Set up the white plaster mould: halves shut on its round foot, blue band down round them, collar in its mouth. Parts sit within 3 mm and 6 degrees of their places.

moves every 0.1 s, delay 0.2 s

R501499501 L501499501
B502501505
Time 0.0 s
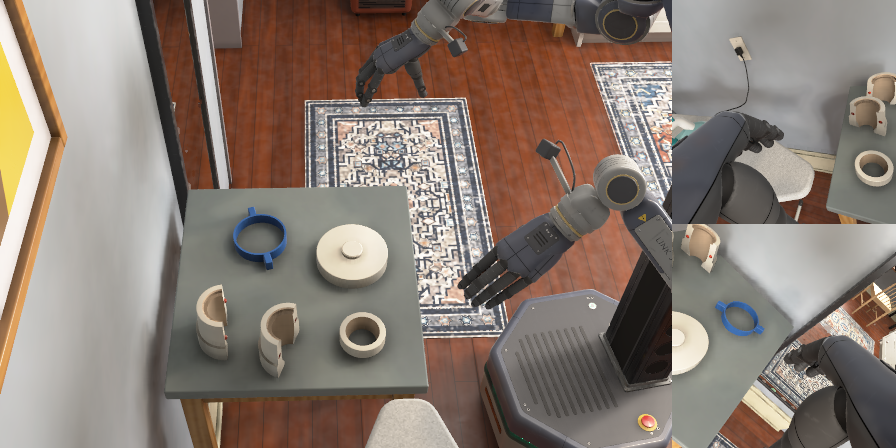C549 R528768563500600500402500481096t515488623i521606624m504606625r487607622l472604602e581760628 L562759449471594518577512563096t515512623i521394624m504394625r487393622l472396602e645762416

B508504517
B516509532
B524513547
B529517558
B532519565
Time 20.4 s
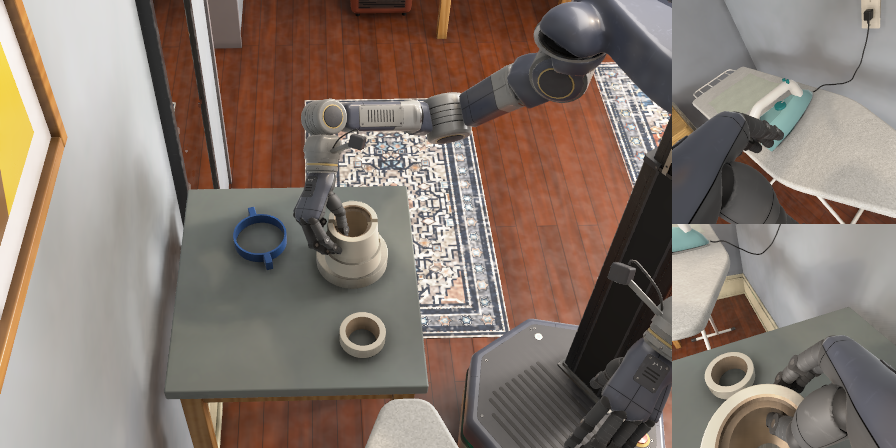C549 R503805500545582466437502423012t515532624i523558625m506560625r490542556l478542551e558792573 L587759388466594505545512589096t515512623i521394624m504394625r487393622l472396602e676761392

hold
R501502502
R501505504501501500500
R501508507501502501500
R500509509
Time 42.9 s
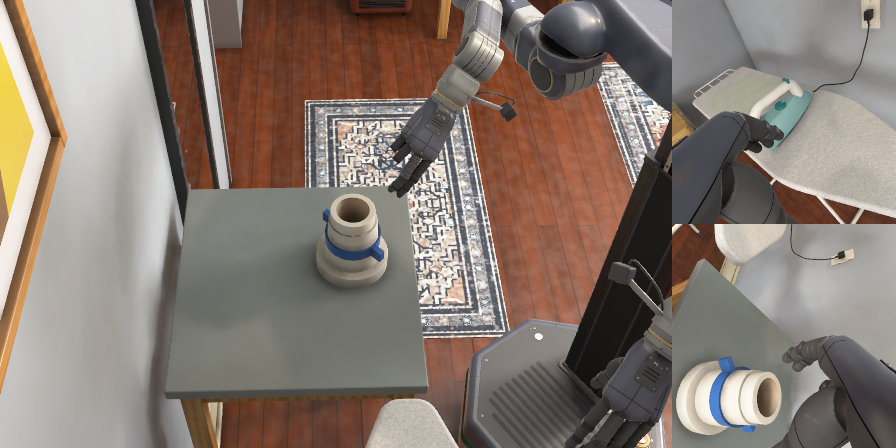C549 R535775522456588514468499405096t515489623i524605624m506605625r490540566l479539559e573741617 L587758388466594505545512589096t515512623i521394624m504394625r487393622l472396602e676762392

hold
hold
hold
hold
hold
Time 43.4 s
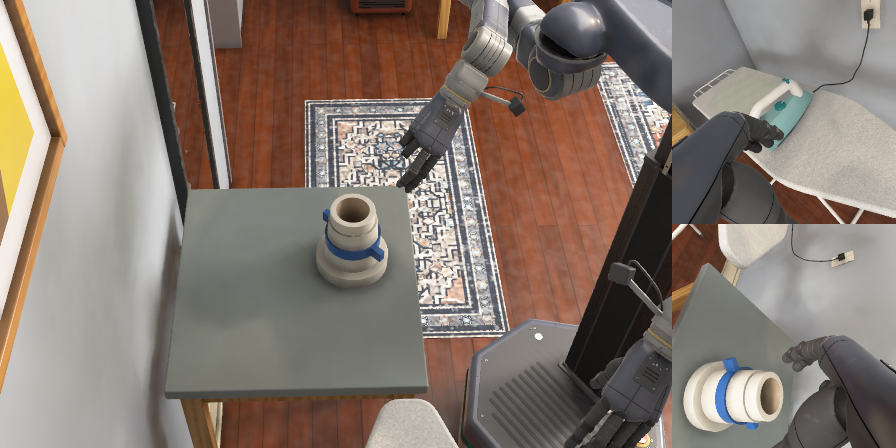C549 R537774523456589514467499405096t515489623i524605624m506605625r490540566l479539559e574741617 L587759388466594505545512589096t515512623i521394624m504394625r487393622l472396602e676762392

hold
hold
hold
hold
hold
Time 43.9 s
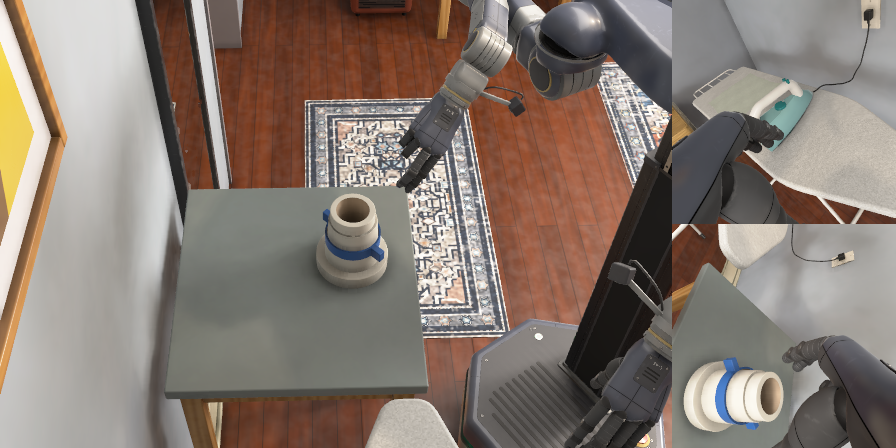C549 R537774523456589514467499405096t515489623i524605624m506605625r490540566l479539559e574741617 L587759388466594505545512589096t515512623i521394624m504394625r487393622l472396602e676762392

hold
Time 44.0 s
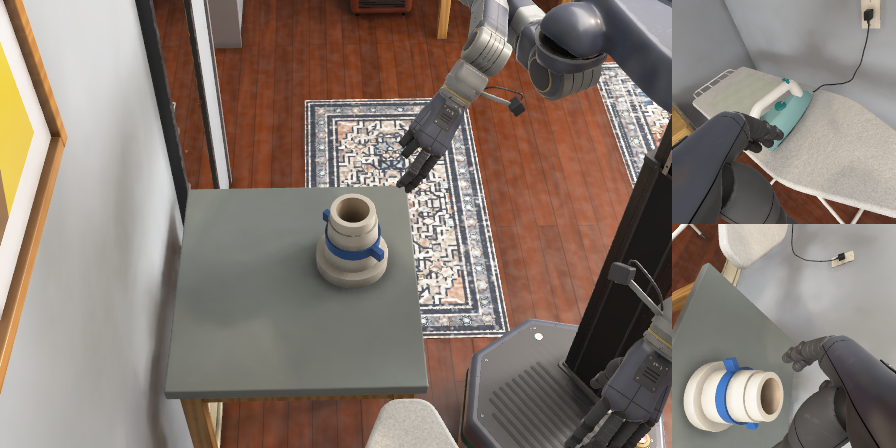C549 R537774523456589514467499405096t515489623i524605624m506605625r490540566l479539559e574741617 L587759388466594505545512589096t515512623i521394624m504394625r487393622l472396602e676762392

hold
hold
hold
hold
hold
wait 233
done
